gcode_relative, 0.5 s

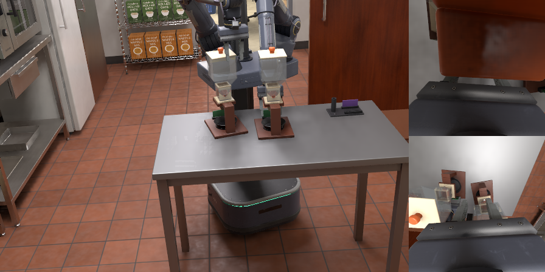R 514 -271 1156, 0 1 -100, -17 -99 -1, 44. L 434 -79 845, 23 -9 -97, -35 -94 0, 69. Base. Camera 2163 -929 1701, -86 26 -44, 33 94 -8

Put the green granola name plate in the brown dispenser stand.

T2 G91 G1 X-0.1 Y0.3 Z-1.9 A0.0 B0.0 C0.0 S82.4
